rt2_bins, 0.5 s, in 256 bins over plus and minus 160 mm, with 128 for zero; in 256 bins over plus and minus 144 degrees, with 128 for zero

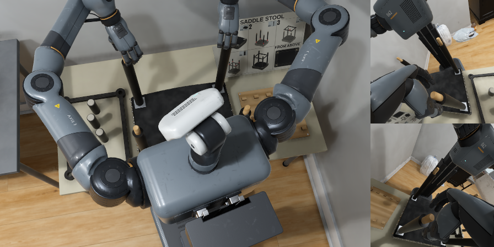R 486 -294 529, 8 -4 -100, -90 42 -10, 52, tips 16 12 124, 27 80 125, 6 81 125, -16 81 121. L 550 76 532, 10 4 -99, 93 35 11, 52, tips 17 -13 123, 27 -80 125, 6 -82 125, -16 -81 121. Base. Camera -111 105 1550, 32 -12 -94, -37 -93 0

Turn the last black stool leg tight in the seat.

0 129 129 88 128 128 128 151 128 134 128 127 123 128 128 123 128 128 123 128 128 128 85 128 128 128 152 127 123 129 127 134 128 128 134 128 128 133 128 128 128 128
